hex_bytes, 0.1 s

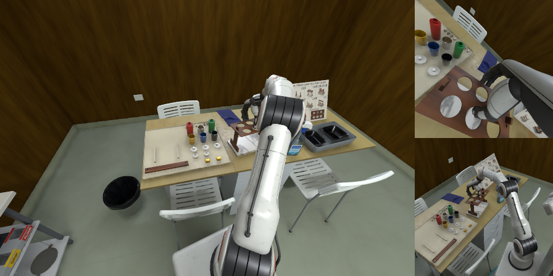R 263 618 794, 5 99 -14, -36 15 92, 73, tips 21 17 177, 34 112 178, 9 112 178, -15 61 79, -31 60 72. Base. Head -24 43. Camera 794, 0 69 72, 100 0 0

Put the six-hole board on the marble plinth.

7F68068137A57FB801912800800800800800800800800800800800800800800800800800800800800
